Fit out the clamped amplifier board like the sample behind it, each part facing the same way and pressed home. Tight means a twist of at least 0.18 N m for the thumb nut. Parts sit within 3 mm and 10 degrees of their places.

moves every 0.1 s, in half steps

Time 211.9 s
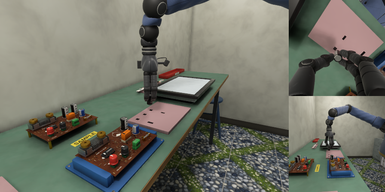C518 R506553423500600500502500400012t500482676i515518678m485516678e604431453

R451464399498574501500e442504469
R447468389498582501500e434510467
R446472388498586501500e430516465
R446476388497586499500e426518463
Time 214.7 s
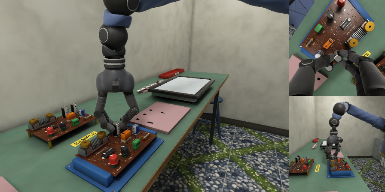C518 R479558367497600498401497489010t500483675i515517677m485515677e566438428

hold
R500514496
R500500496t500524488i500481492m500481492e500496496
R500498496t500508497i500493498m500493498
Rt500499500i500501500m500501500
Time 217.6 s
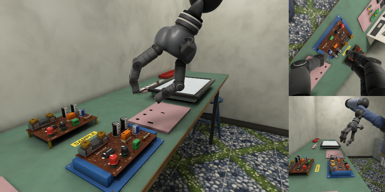C518 R505528358450587504413451489049t500463676i515535678m485535678e598418441

hold
hold
hold
hold
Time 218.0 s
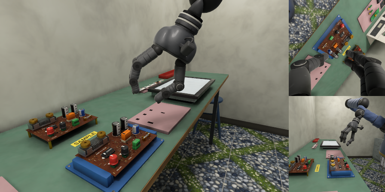C518 R504528358451587504413451489049t500463676i515535678m485535678e598418441

hold
hold
hold
hold
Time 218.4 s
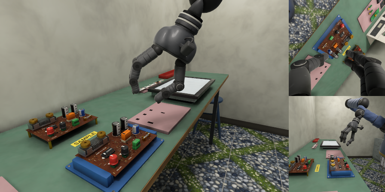C518 R504528358451587504413451489049t500463676i515535678m485535678e598418441

done
